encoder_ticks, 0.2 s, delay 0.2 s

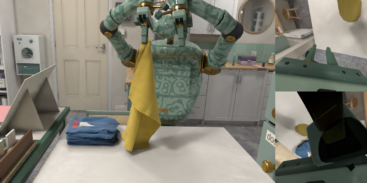R joints 135 11 -79 69 138 -121 10, 546 -18 1290, 44 13 -89, 89 2 45, 3. L joints 138 18 -87 74 147 -140 19, 551 132 1281, 42 20 -89, -90 0 -43, 33. Torso joints 277. Base. Camera 1472 258 1346, -92 -29 -26, -31 95 3
3579,2169,1145,2834,3620,676,2165,3,3613,2257,1056,2894,3721,451,2269,33,277,0,0,2048

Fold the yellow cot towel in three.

3602,2120,1119,2760,3665,627,2169,0,3591,2325,1104,2911,3740,472,2224,43,277,0,0,2048
